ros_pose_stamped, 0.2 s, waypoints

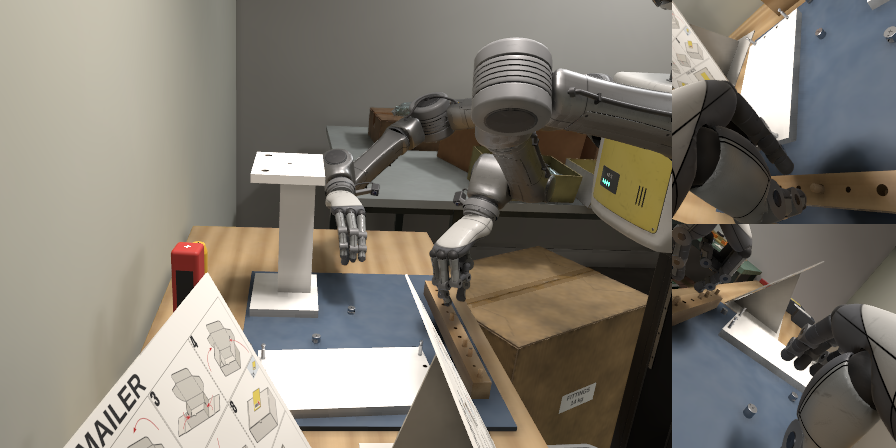R 611 -110 95, 1 48 -88, -1 88 48, 98, tips 9 -6 134, 25 109 135, 7 108 136, -11 109 131. L 448 52 90, -12 21 -97, -87 -50 0, 7, tips 16 -34 135, 17 -66 136, 7 -47 80, -11 -44 72. Base. Camera 805 1023 590, -13 -93 -35, -99 12 6
right_pose: {position: {x: 0.6112, y: -0.1101, z: 0.0945}, orientation: {x: -0.005, y: 0.969, z: 0.246, w: 0.007}}
right_gripper: {position: 0.0982}
right_thumb: {thumb_x: 0.0094, thumb_y: -0.0060, thumb_z: 0.1335}
right_index: {index_x: 0.0247, index_y: 0.1086, index_z: 0.1355}
right_middle: {middle_x: 0.0068, middle_y: 0.1082, middle_z: 0.1356}
right_ring: {ring_x: -0.0112, ring_y: 0.1088, ring_z: 0.1314}
left_pose: {position: {x: 0.4478, y: 0.0518, z: 0.0896}, orientation: {x: -0.860, y: 0.496, z: 0.104, w: 0.062}}
left_gripper: {position: 0.0068}
left_thumb: {thumb_x: 0.0158, thumb_y: -0.0338, thumb_z: 0.1345}
left_index: {index_x: 0.0167, index_y: -0.0664, index_z: 0.1356}
left_middle: {middle_x: 0.0068, middle_y: -0.0473, middle_z: 0.0803}
left_ring: {ring_x: -0.0111, ring_y: -0.0438, ring_z: 0.0717}
base: {forward: 0.0000, left: 0.0000, turn_left: 0.000}

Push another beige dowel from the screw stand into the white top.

right_pose: {position: {x: 0.6111, y: -0.1096, z: 0.0945}, orientation: {x: -0.005, y: 0.969, z: 0.245, w: 0.007}}
right_gripper: {position: 0.0985}
right_thumb: {thumb_x: 0.0090, thumb_y: -0.0065, thumb_z: 0.1336}
right_middle: {middle_x: 0.0068, middle_y: 0.1084, middle_z: 0.1356}
right_ring: {ring_x: -0.0111, ring_y: 0.1090, ring_z: 0.1313}
left_pose: {position: {x: 0.4445, y: 0.0513, z: 0.0868}, orientation: {x: -0.860, y: 0.496, z: 0.106, w: 0.061}}
left_gripper: {position: 0.0072}
left_thumb: {thumb_x: 0.0161, thumb_y: -0.0343, thumb_z: 0.1344}
left_index: {index_x: 0.0171, index_y: -0.0669, index_z: 0.1358}
left_middle: {middle_x: 0.0062, middle_y: -0.0471, middle_z: 0.0800}
left_ring: {ring_x: -0.0111, ring_y: -0.0437, ring_z: 0.0718}
base: {forward: 0.0001, left: -0.0001, turn_left: 0.000}
